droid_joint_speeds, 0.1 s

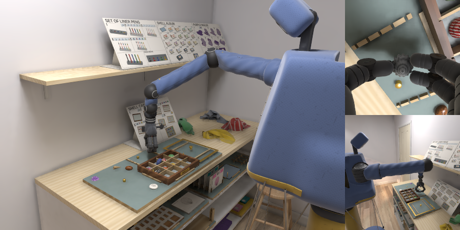R joints 97 25 -119 90 -64 5 12, 824 -124 66, 1 0 -100, -80 60 -1, 24, tips 0 -25 158, 15 20 159, -15 23 161. Torso joints 778. Base. Camera -80 1105 772, 50 -81 -30, -85 -53 3

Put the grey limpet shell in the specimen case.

[0.04, 0.07, -0.06, 0.15, 0.07, 0.01, -0.51, 0.94, 0.000, 0.000, 0.000, 0.000, 0.000, 0.000, 0.000, 0.000, 0.000, 0.001, 0.000, 0.000, 0.00]
